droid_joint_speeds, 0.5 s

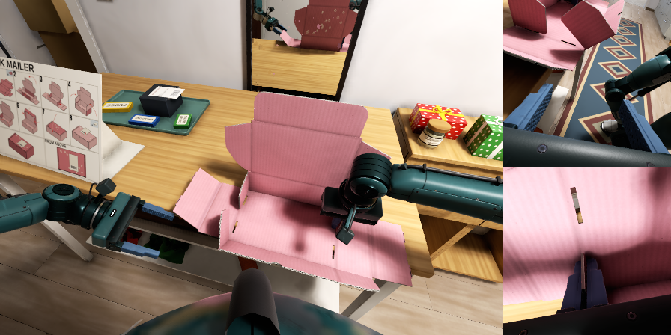R joints 64 51 -85 115 59 -80 80, 417 -206 816, 17 -3 -99, 24 97 1, 3. L joints 60 66 -95 92 152 -56 68, 381 205 831, -9 -89 -44, -99 10 0, 84. Torso joints 382. Base. Head 0 45. Camera 109 1 1312, 71 0 -70, 0 -100 0

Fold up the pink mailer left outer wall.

[0.00, 0.00, 0.00, 0.00, 0.00, 0.00, 0.00, 1.00, -0.35, -0.24, 0.27, 0.09, -0.25, 0.30, 0.18, 0.24, 0.000, 0.000, 0.000, 0.000, 0.00, 0.00]
